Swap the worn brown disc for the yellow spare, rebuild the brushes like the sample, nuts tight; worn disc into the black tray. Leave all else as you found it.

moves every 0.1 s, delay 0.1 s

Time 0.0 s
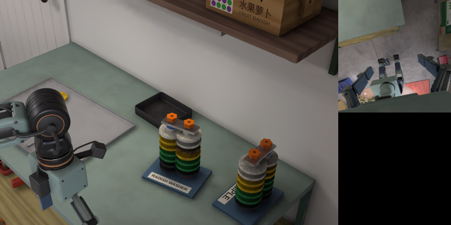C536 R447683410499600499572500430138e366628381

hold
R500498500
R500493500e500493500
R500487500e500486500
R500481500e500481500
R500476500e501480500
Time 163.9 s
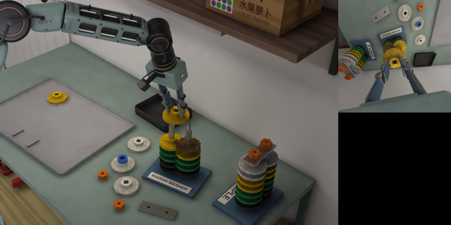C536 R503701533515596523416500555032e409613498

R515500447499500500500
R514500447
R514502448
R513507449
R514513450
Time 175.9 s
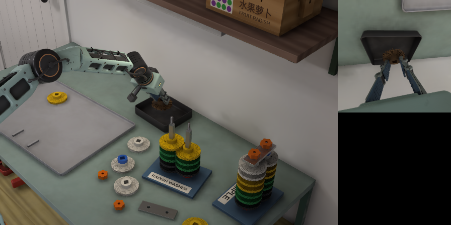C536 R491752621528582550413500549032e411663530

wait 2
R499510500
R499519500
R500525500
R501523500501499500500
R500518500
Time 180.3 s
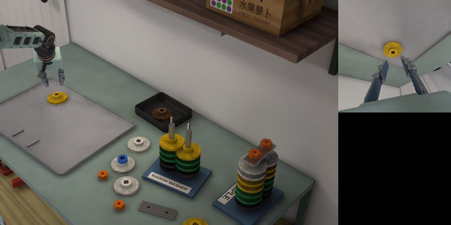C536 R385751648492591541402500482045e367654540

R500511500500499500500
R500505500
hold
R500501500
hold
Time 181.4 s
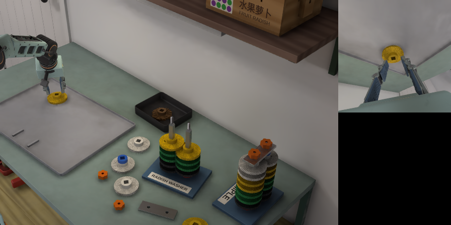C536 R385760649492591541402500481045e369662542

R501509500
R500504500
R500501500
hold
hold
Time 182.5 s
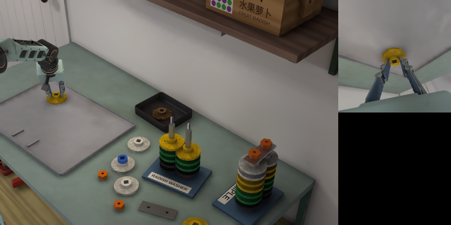C536 R385764649492591542402500481033e369665543

hold
hold
R500491500
R500480500500501500500
R500464500500502500500
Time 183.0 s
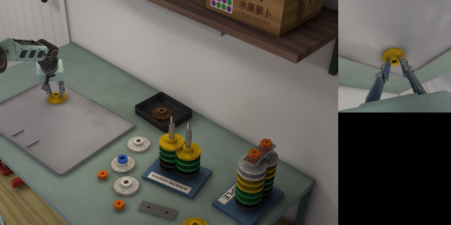C536 R385762649492591542402500481032e369664542

R500455500500504500500
R500448500499504500500
R500447500499504500500
R500446500500505500500
R500445500500505500500
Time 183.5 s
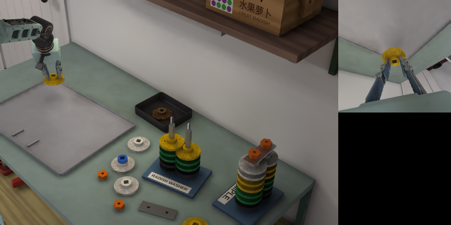C536 R385739649494591542401500487032e366651539

R501445498500505500500
R506447495500504500500
R512450487500504500500
R519456480500505500500e498471484
R527464472500505500500e498467480
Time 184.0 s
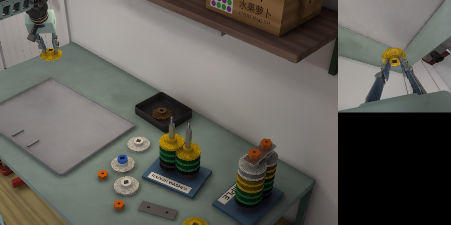C536 R388710646498590543400500496032e365637533

R532475466499505500500
R535486463499505500500
R538494461499505500500
R538498461499505500500
R538499460499505500500
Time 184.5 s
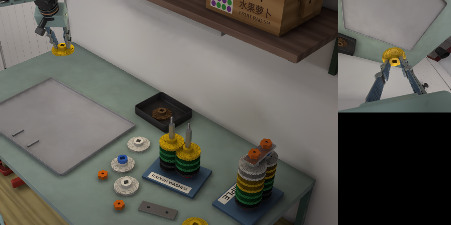C536 R405698628502590543400500505032e366620521

R537500461499505500500
R538500460499505500500
R537500460500504500500
R537500460500505500500
R538500460499505500500
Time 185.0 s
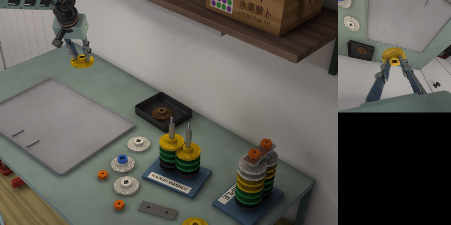C536 R425698607505590542401500513032e371609510

R538500460499505499500
R538500459499505499500
R537500459499505500500
R538500459499505500500
R538500460500504500500
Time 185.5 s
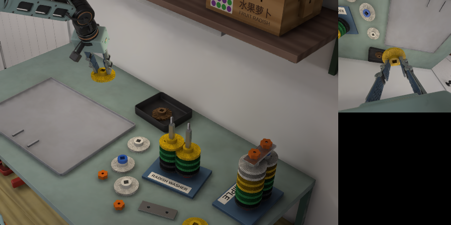C536 R445698585510591541403500522032e378603501

R538500460500504500500
R538500459499505500500e512498493
R538500460499505500500e512500495
R537501460500505500500
R537501459500505500500
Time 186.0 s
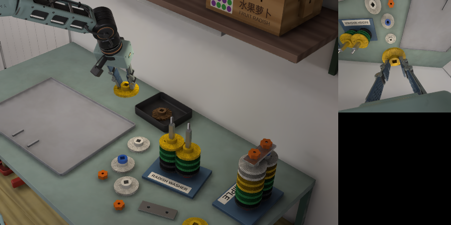C536 R465698564513591540405500530032e385602495

R538500459500505499500
R538500460499505499500
R537500461499505500500
R536500461500505500500
R534501462500505500500
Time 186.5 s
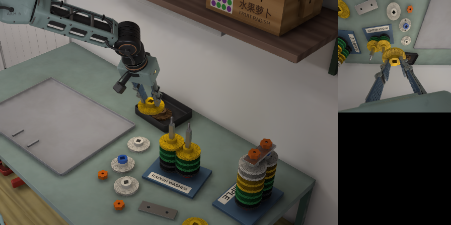C536 R485698542516591539408500539032e395603492

R528505470500503499500
R520509479500502499500
R511510488
R505507495
R501504499
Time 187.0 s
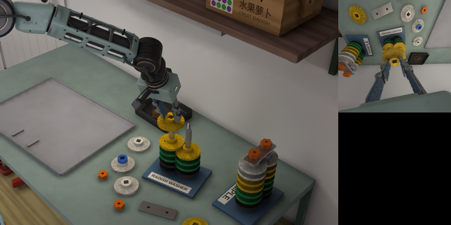C536 R498701528518590538410500544032e404606490

R500503500
hold
hold
hold
R504498504
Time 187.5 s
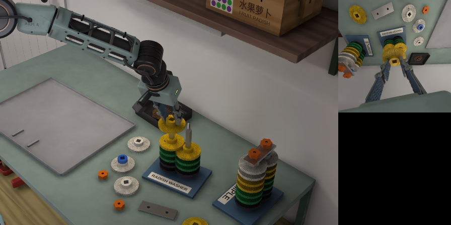C536 R499702527519590538410500544032e405607491

R510497509
R519502517
R525508523500500500500
R523509522
R518506516
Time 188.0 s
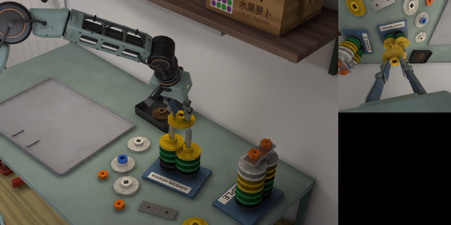C536 R507704535518591538410500544032e411613495

R510502509
R505502505
R503501503
hold
hold
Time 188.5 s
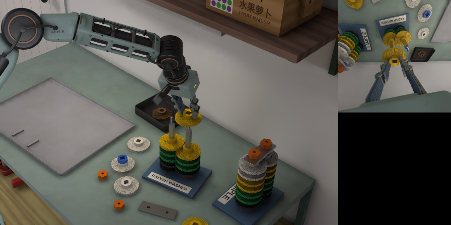C536 R512705539519591538410500544032e415618498

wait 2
R500503500e501503504
R500507500500499500500
R500508500
R501505500
R500504499
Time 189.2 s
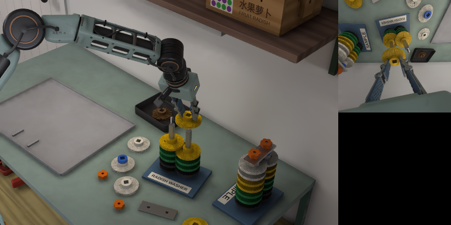C536 R512707539518591538410500543032e416619499

R500504500
hold
R500501500
hold
hold
R500507500
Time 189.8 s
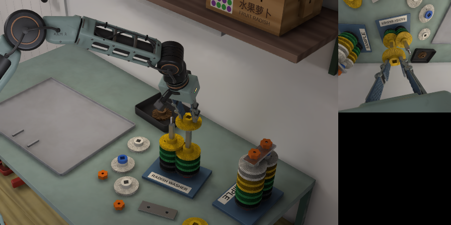C536 R512709539518591538410500543032e416619499

R500514500
R500519500
R501518500
R500513500
R499509501
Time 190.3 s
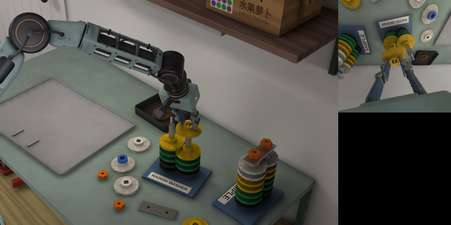C536 R512716539519591538410500543032e418621500

R499506501
hold
hold
hold
R499507501
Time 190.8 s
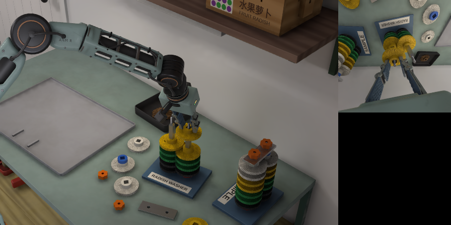C536 R512719539519591538410500543032e419622500

R499514501
R500522501
R500525500
R500522500
R500517500
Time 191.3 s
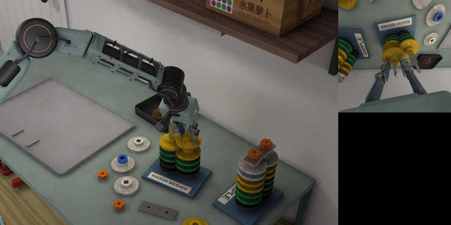C536 R512728539519590538410500543032e421625501

R500510500
R500506500
R500503500
hold
hold
R500501500499500500513
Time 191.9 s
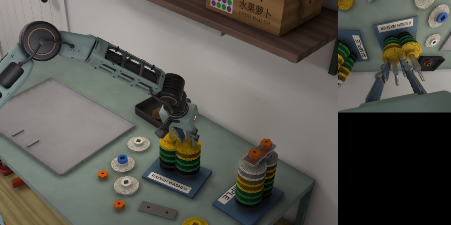C536 R512732539518590539410500543032e423627501

hold
hold
R500500500
hold
hold
R500493500
